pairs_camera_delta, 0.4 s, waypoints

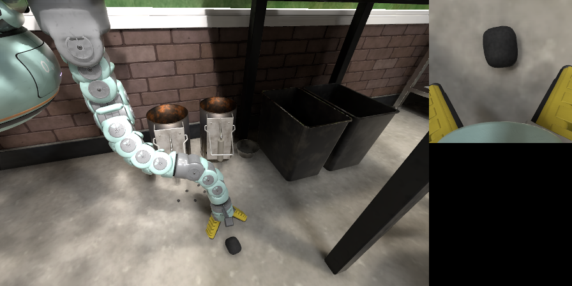R 46 295 678, 23 90 37, -89 35 -28, 87. Camera 719, 2 -80 -60

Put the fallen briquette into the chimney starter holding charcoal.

position x=+15 y=+44 z=+2 rotation rx=-0.1 ry=-0.2 rz=-0.7 grip=+1
